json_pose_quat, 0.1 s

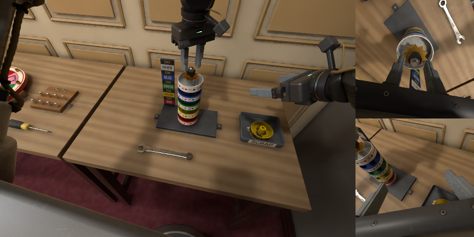R 564 -139 258, 59 57 -57, 69 -72 0, 109. L 572 96 280, 0 0 -100, -69 72 0, 36. Base. Head 15 50. Camera 125 20 567, 62 17 -77, 26 -97 0
{"right": {"position": [0.564, -0.139, 0.258], "rotation": [0.173, -0.822, -0.330, -0.431], "gripper": 0.109}, "left": {"position": [0.572, 0.096, 0.280], "rotation": [0.001, -0.372, 0.928, 0.001], "gripper": 0.036}, "base": [0.000, 0.000, 0.000], "head": [0.261, 0.876]}

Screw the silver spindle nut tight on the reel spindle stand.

{"right": {"position": [0.563, -0.139, 0.258]}, "left": {"position": [0.571, 0.099, 0.309], "gripper": 0.039}}
